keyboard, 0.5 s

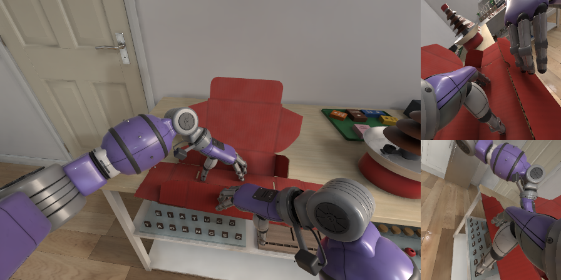R 69 405 228, -13 98 11, -76 -17 63, 96, tips 15 -12 123, 21 106 124, 4 107 125, -9 105 122. L 37 423 381, 3 100 1, -100 3 -3, 96, tips 15 12 123, 21 -106 124, 2 -108 125, -13 -107 121. Base. Camera 1197, 0 59 80, 100 0 0

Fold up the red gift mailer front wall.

R> d20 r2 s23 k1 l1 ring -4 1 0 L> x7 middle 1 2 1
